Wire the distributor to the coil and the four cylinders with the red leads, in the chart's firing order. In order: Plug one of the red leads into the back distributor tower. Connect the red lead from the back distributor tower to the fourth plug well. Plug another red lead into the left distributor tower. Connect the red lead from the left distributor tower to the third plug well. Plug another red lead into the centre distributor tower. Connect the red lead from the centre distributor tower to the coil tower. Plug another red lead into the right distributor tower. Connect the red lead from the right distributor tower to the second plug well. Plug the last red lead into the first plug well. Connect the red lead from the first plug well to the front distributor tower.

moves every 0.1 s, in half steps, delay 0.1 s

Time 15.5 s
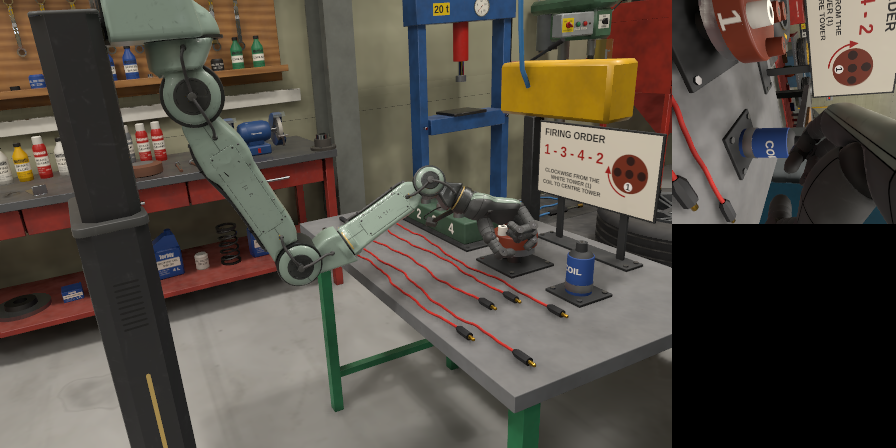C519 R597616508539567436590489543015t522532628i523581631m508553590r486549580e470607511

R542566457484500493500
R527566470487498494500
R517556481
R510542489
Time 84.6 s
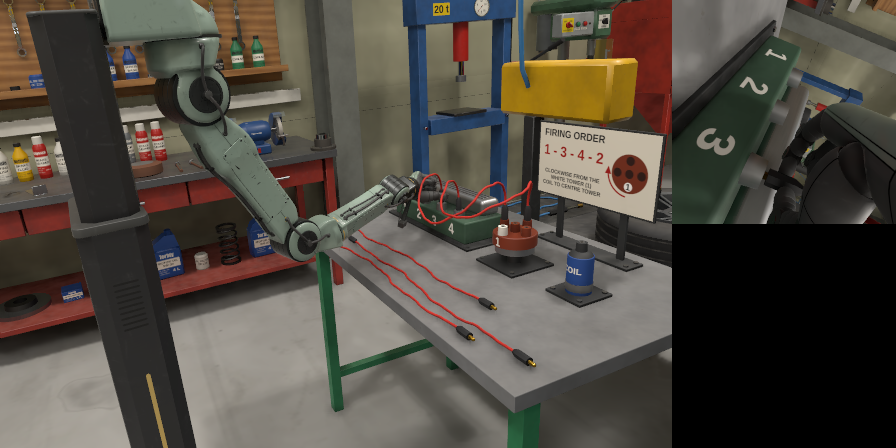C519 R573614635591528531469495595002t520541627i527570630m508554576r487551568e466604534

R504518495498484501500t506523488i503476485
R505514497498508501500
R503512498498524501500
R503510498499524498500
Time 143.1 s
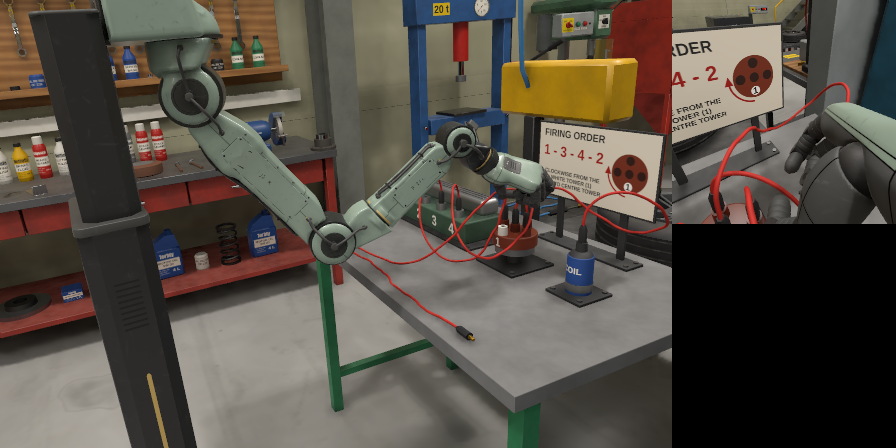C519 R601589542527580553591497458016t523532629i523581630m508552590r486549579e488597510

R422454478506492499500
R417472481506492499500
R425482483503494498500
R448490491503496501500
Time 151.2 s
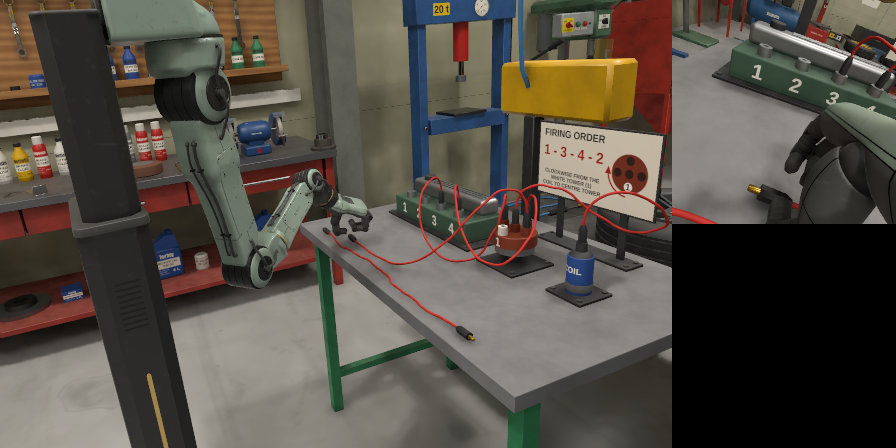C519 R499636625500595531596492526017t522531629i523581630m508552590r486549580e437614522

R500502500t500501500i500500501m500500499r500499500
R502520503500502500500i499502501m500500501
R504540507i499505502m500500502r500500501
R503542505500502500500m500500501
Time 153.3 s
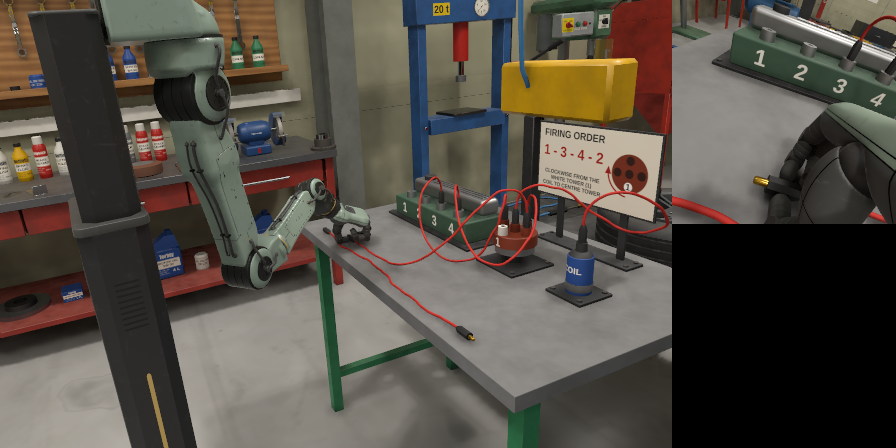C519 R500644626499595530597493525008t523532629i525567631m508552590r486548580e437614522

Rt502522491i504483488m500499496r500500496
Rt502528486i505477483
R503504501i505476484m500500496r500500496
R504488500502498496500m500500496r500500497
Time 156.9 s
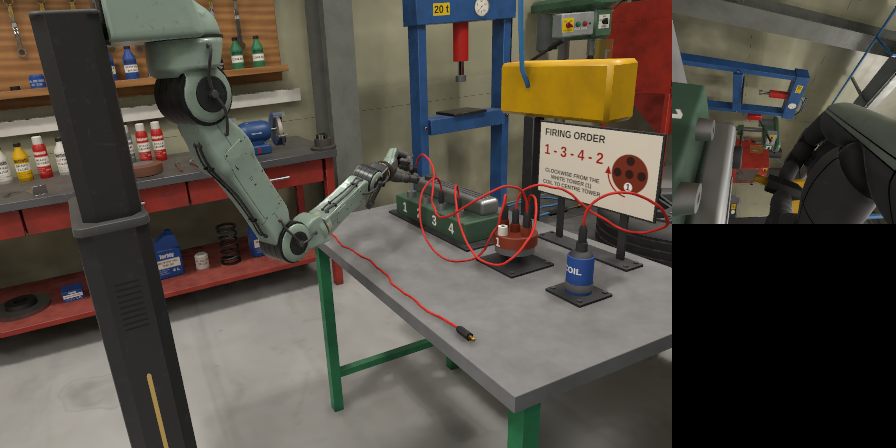C519 R556598652589531533478465591004t523537629i525566631m508554576r486552567e460604540

R532518519470508480500t503527485i506474482
R524530514471508482500
R518538511475508485500t503526485
R510540506483504491500
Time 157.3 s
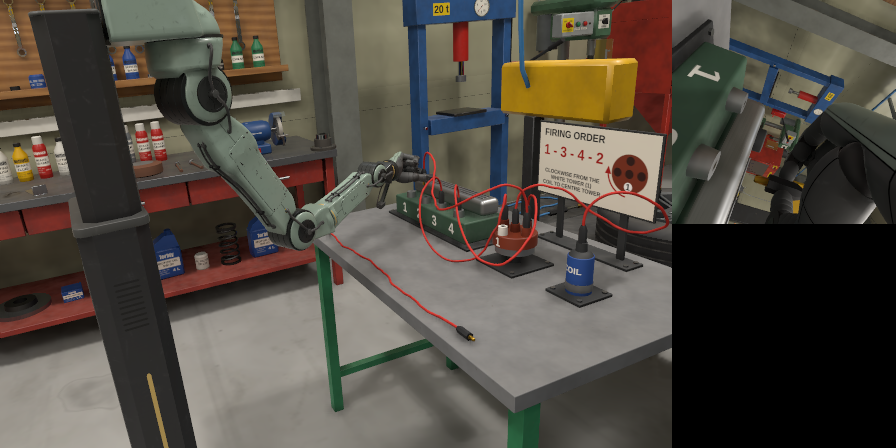C519 R563603655595524522481489597004t522537629i525566631m508554576r486552567e463600546

R504536502
R500520500t503525486i506476483
R499506498t502521489i504479486m500501499r500500499
Rt502518491i504482488
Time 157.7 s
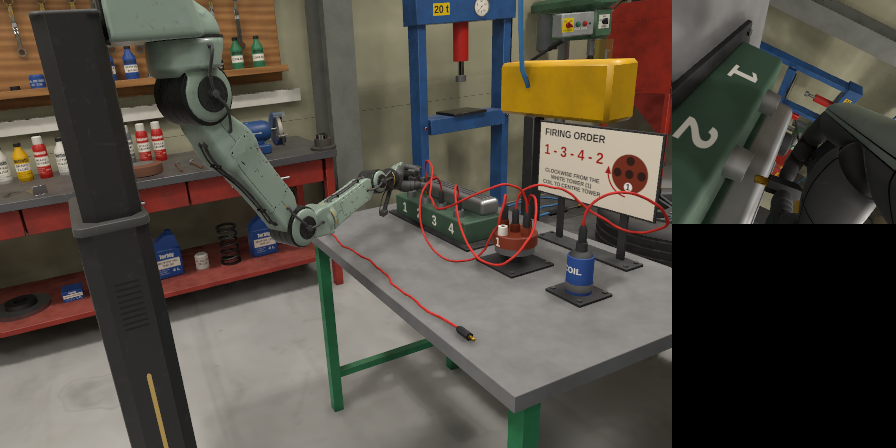C519 R564609655596522520481494598004t522537629i525566631m508554576r486552567e463600547

Rt501514493i503485491
Rt501512494i502486492
Rm500499500
hold
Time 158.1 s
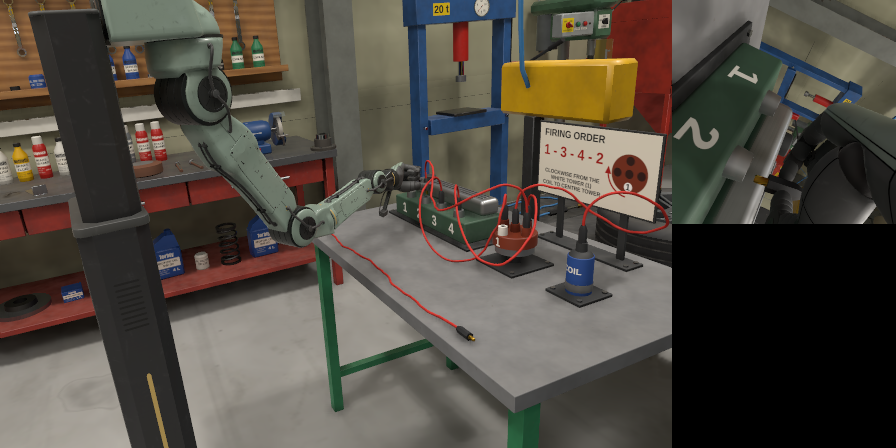C519 R564609655595522520481494598005t522537629i529566632m508555575r486552566e463600547

hold
hold
Rt504513494m500500501r500500501
hold
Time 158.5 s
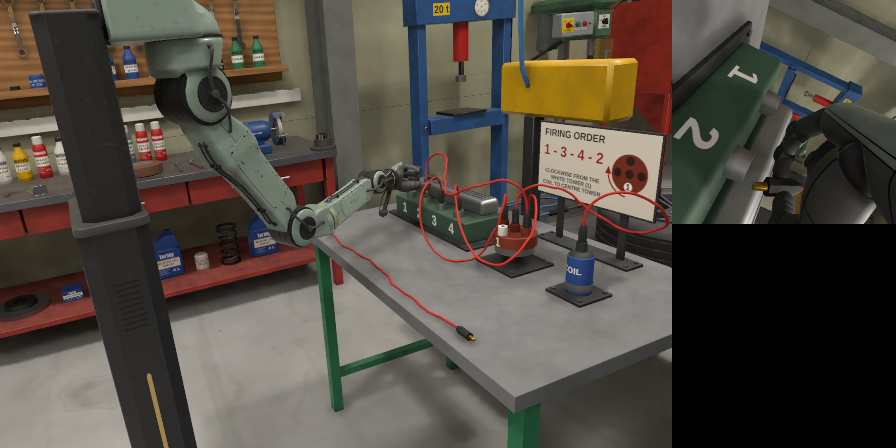C519 R564609655595522520481494598003t520537629i532565632m508554575r486552567e463600547

hold
R498504504
R493510508t505513494i496486491
R492510509
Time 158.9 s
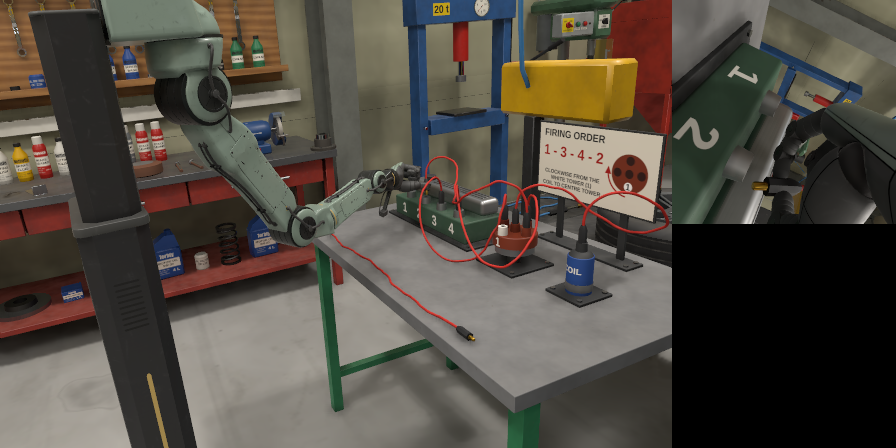C519 R564610655595522520481494598004t521537629i532565632m508554576r486552567e463599547

R492508507
R496508505i503487492
R498508501
R498510501
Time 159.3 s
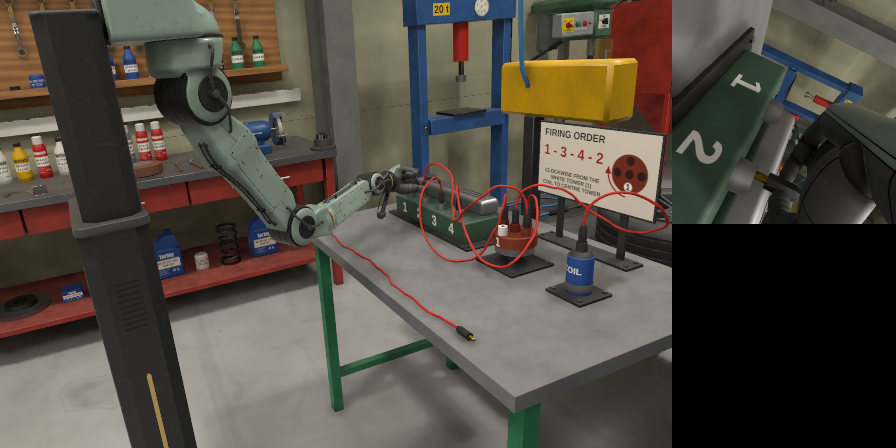C519 R562611657596522520481494598005t524537630i525566632m508554576r486552567e463599548

R500514500t501517492i502483490
Rt502519490i502481487
R501514497t503522488i503479485
Rt504524487i504477484
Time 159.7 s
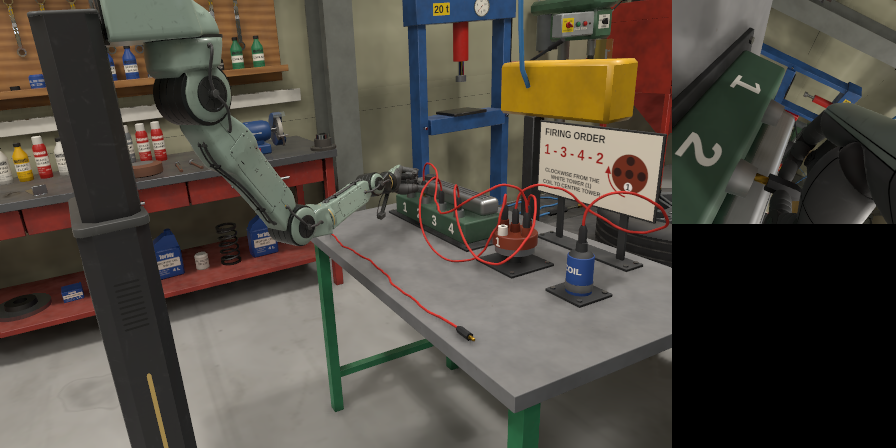C519 R562611657596522520481493598004t523537629i525566631m508554576r486552567e463599548

Rt504527485i505475482
hold
hold
R500504500
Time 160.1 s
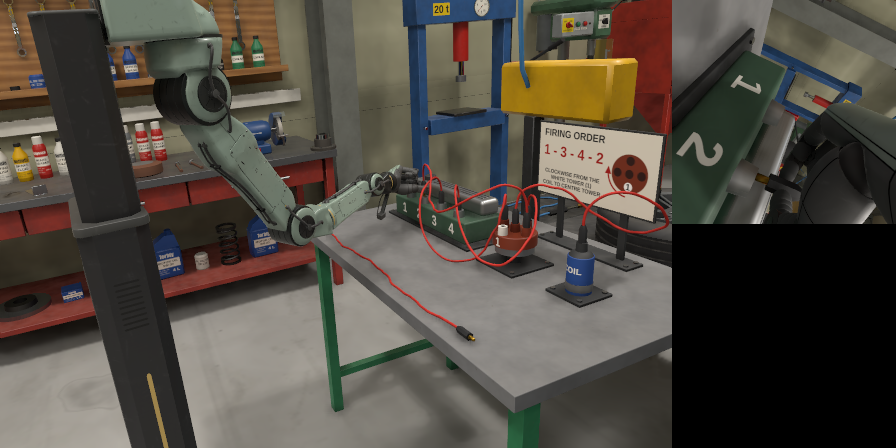C519 R562612657596522520481493598004t523537629i525566631m508554576r486552567e463599548

R501496497501500502500
R507494492506500506500
R511494487512500509500t503525486i505476483
R507498489508500507500t502521489i504480487m500500499r500500499
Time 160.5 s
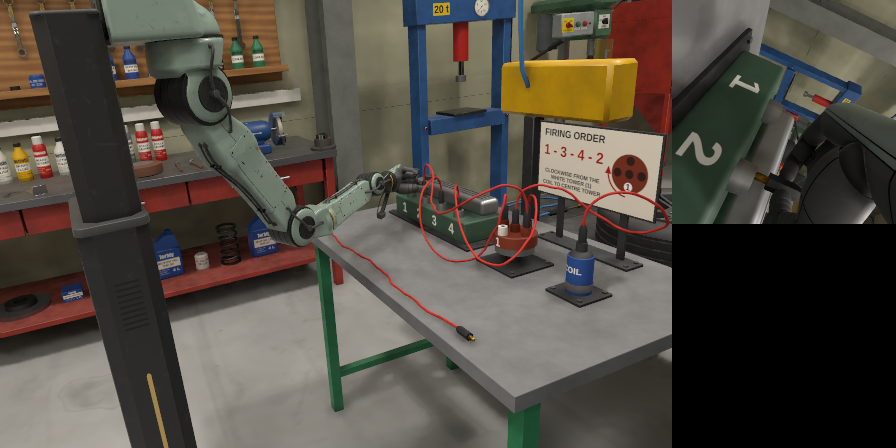C519 R563611656595525520482490598004t524537629i525566631m508554576r486552567e463600546

R502504496t502517492i503483490m500501497r500501498
R500506500t501512494i502487492m500501498
R500508500
Rm500499501r500500501
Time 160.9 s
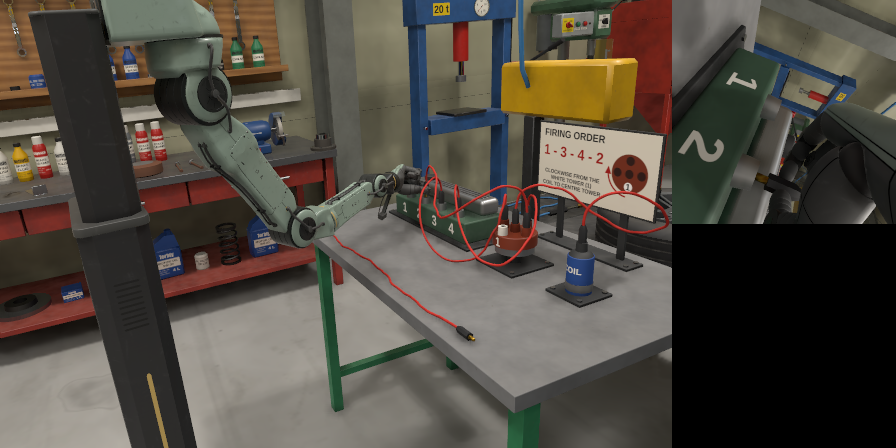C519 R563612655594526521482487597005t524537629i525567631m508555573r486553566e463600546

R500502500
hold
hold
hold
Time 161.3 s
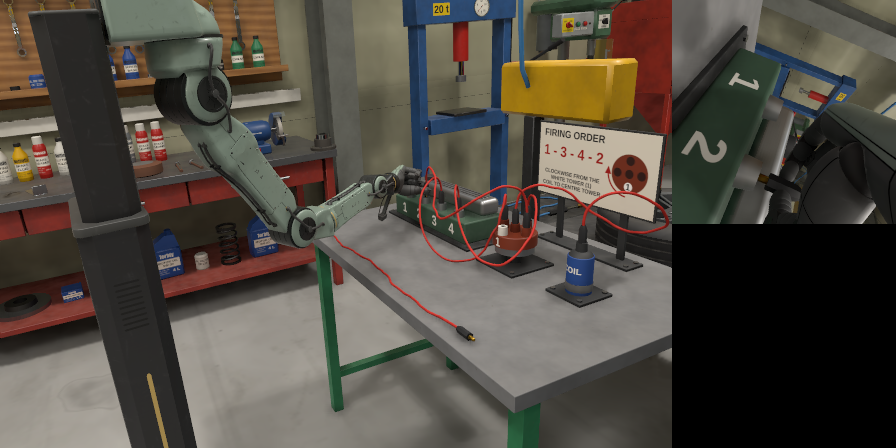C519 R564612655594526521482487597005t523537629i525567631m508554574r486553567e463600546

hold
R502508499
R502516496
R502520496500506500500t501515493i503484491m500500501r500499500
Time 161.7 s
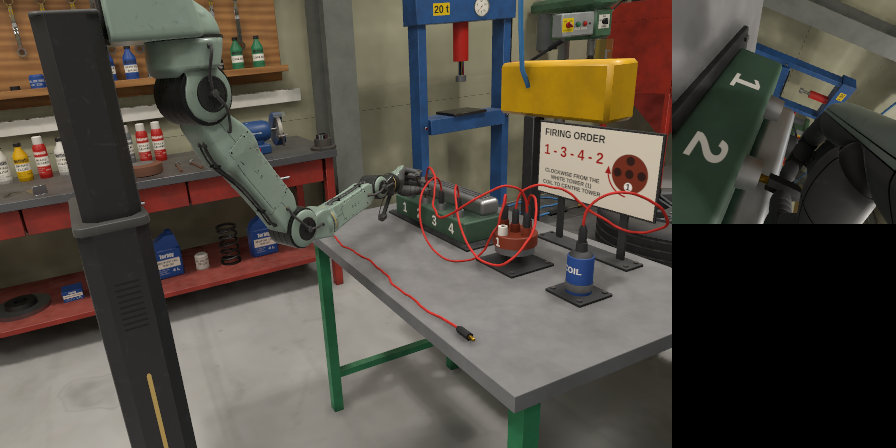C519 R564613655594525521482487597004t523537629i525567631m508554574r486553567e463600546

R503522498500510500500t502518491i504481488
R502524499498512501500t502520490i504479487
R501526497498514501500t504524487i505476483
R502526496498514501500t504526486i506474481
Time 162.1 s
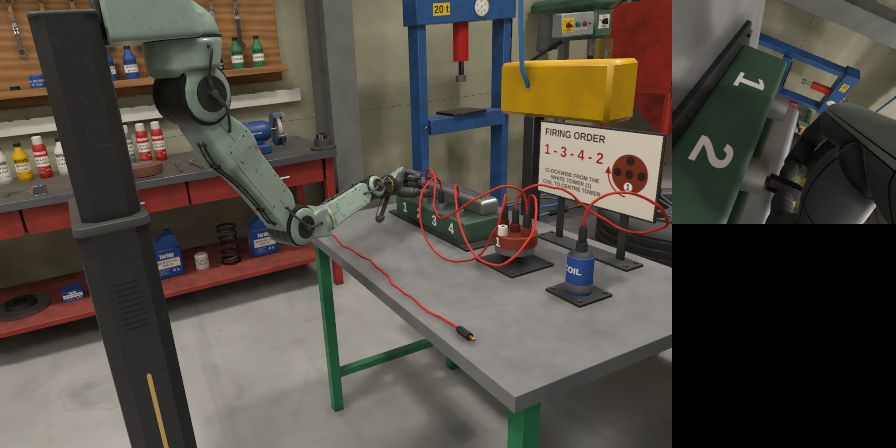C519 R564614655596525513490486599004t522538628i525567631m508554575r486552567e462599548

R502524496498516501500
Ri506474482
R504520495497496499500
R503516494498486501500
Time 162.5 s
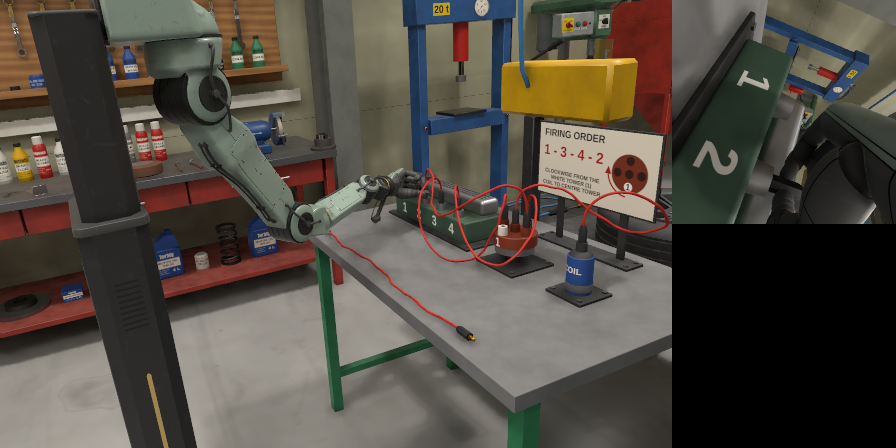C519 R564615655596525509495486599003t521538628i525567631m508554575r486552567e462599550

R505516493498486501500
R505516493498488501500
R505518493498488501500
R506518494498490501500
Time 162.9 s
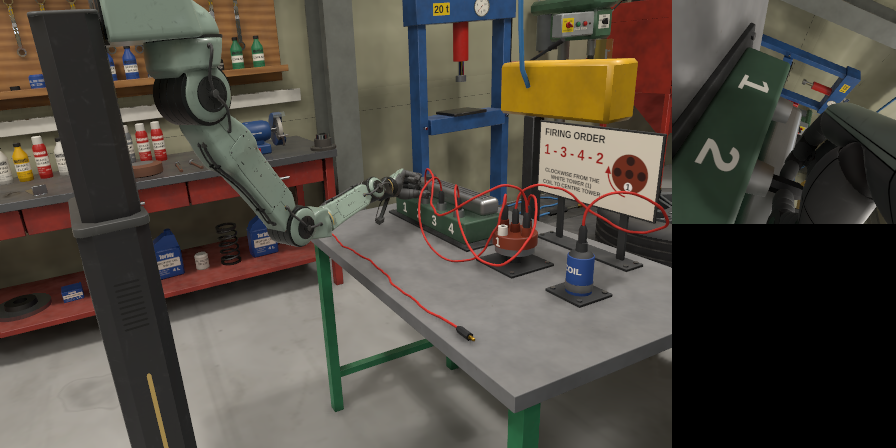C519 R563615655595525518485486598003t521539628i524568631m508554575r486552567e463600547

hold
R504518495497504499500
R504518495497508499500
R504518495498510501500
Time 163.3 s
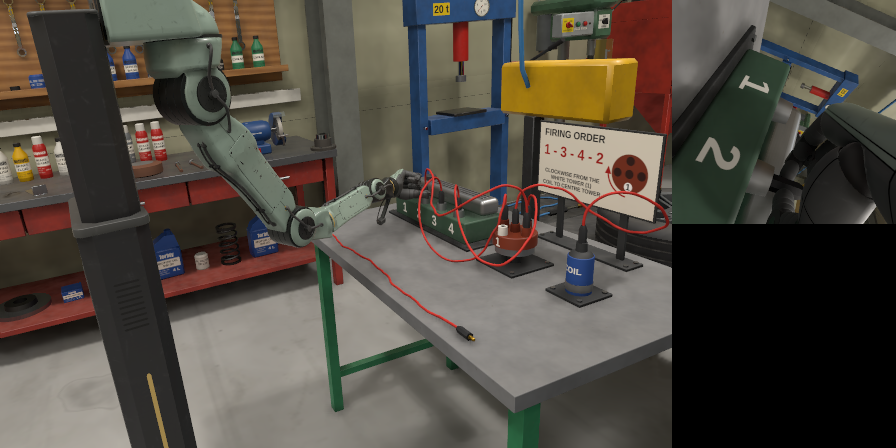C519 R563615655595525517486487598003t521539628i524568631m508554575r486552567e462600547

R502510496498508501500
R502502499498504501500
R502496499
R502494496
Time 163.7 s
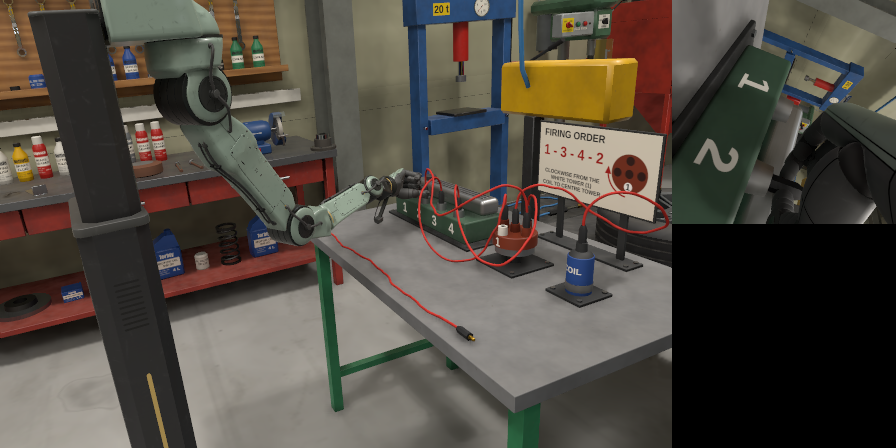C519 R563615655596526513490487599003t522538629i524567631m508554575r486552567e462599548

R502496496
R502502496
hold
Rt504525487i506473481
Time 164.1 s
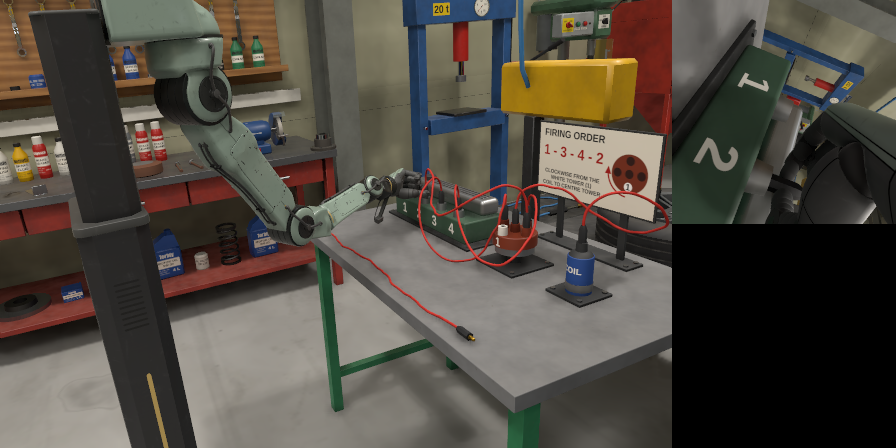C519 R563615655596525513490487599003t522538629i525567631m508554575r486552567e462599548

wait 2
Rt503518491i504480487
Rt501505498i501493497
Rt500499500i500499500
R502504496i500501500
hold
Rt500499499i500500499
Rt500496499i499502499
Rt500492501i499508499m500499505r500498504
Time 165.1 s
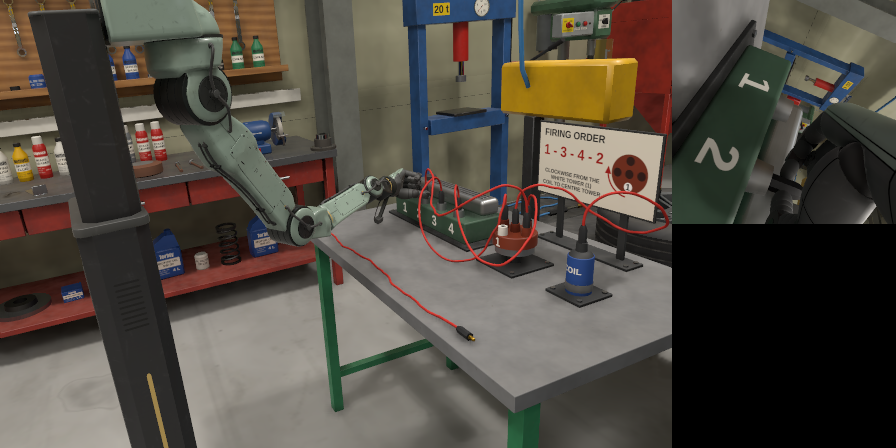C519 R563615655596525513490487599007t522536628i524570632m508554575r486552567e462599548

Rt500492501i498513498m500499507r500498506
Rt500496500m500500507r500499506
Rt500501500i499504500m500500507r500499507
Rt500503500m500500507r500499506
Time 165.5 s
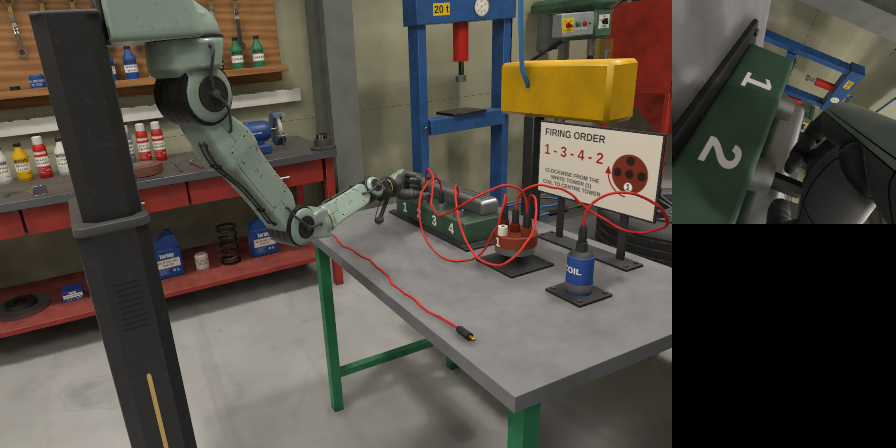C519 R564616654596525513490487599021t522528629i523583630m508553582r486550573e462599548

Rt500503500i500498500m500499506r500499505
hold
R496496500i500499500r500500502
R480486498
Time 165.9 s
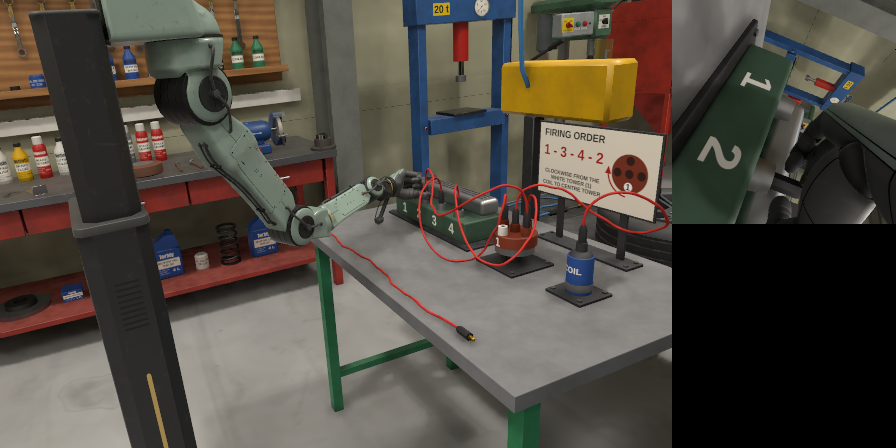C519 R564616655596525513490487599016t522532629i523581630m508552589r486549579e462600548

R462476494503500501500
R452470493513496506500
R450470490525492511500
R455472487530492512500
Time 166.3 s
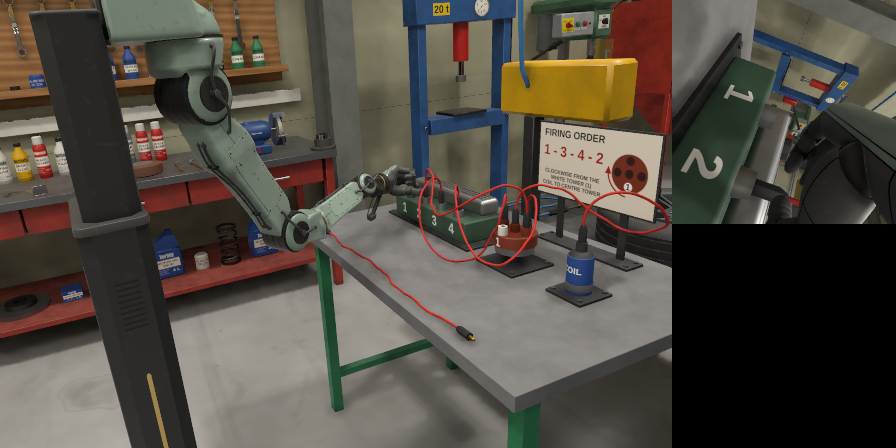C519 R555610654595528517488480597016t522532629i523581631m508552589r486549580e456604542

R459476485531490514500
R456478484532490519500
R456480479532492519500
R456482479530492520500
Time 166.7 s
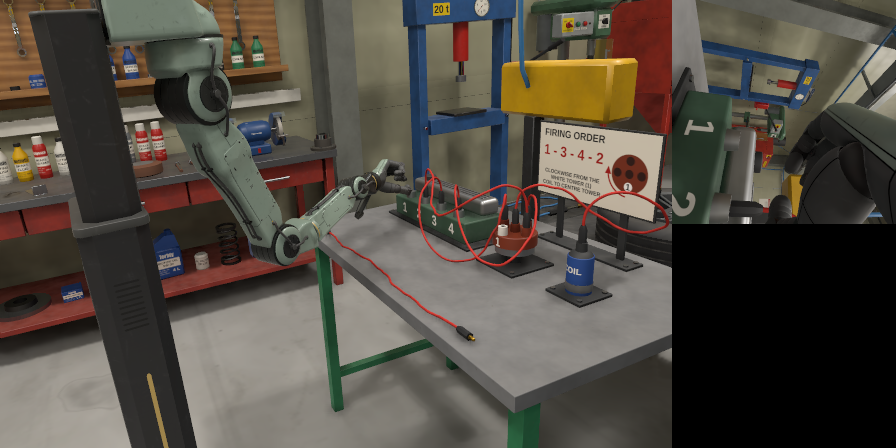C519 R545605651589534531486456589016t522532629i523581631m508552589r486549580e451609534

R455486478529492522500
R455484478527494523500
R453484479526494524500
R453484479527494526500
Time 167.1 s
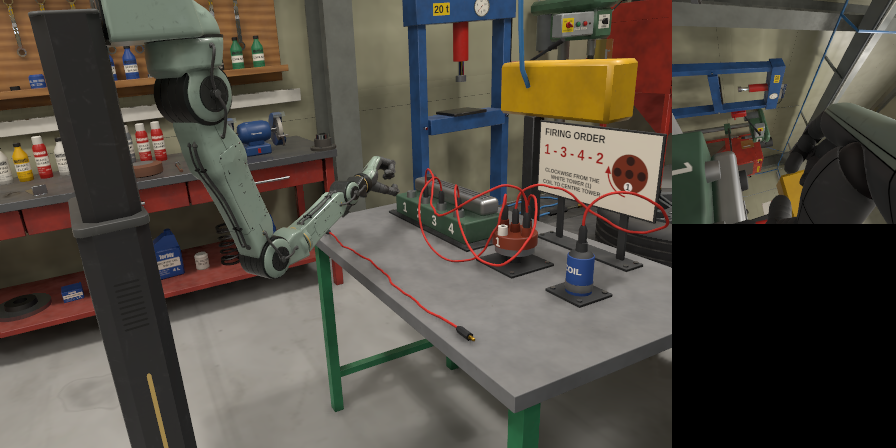C519 R534602646581540543491436576016t522532629i523581631m508552589r486549580e445612526

R453486479525496527500
R453486479523496528500
R451486480521496532500
R449486481519498533500
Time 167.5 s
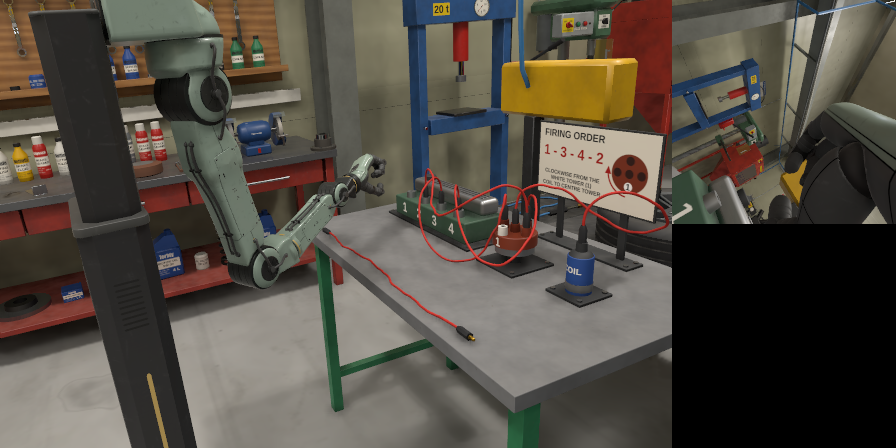C519 R523599642569548554504422563016t522532629i523581631m508552589r486549580e439615519

R449486481516498532500
R449488481515500533500
R448488482513500534500
R445488486511502535500
